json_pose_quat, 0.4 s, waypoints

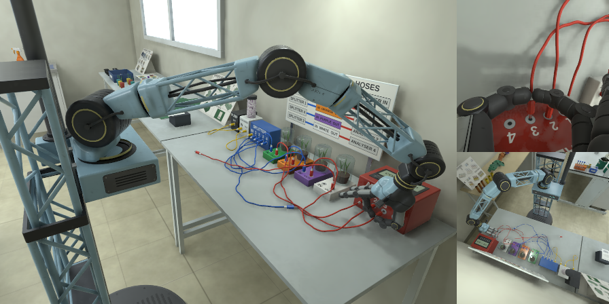R 790 -416 45, 2 34 -94, -6 94 34, 0, tips 0 -15 158, 30 116 165, 0 9 160, -30 116 164. Base. Camera -23 -839 659, 46 78 -43, 86 -51 0
{"arm": {"position": [0.790, -0.416, 0.045], "rotation": [0.016, -0.029, 0.985, 0.171], "gripper": 0.000, "thumb": [0.000, -0.015, 0.158], "index": [0.030, 0.116, 0.165], "middle": [0.000, 0.009, 0.160], "ring": [-0.030, 0.116, 0.164]}, "base": [0.000, 0.000, 0.000]}

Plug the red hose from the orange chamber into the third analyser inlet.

{"arm": {"position": [0.799, -0.414, 0.041], "rotation": [0.017, -0.029, 0.985, 0.171], "thumb": [0.000, -0.010, 0.156], "index": [0.030, 0.116, 0.164], "middle": [0.000, 0.002, 0.157], "ring": [-0.030, 0.118, 0.162]}, "base": [0.000, 0.000, 0.001]}
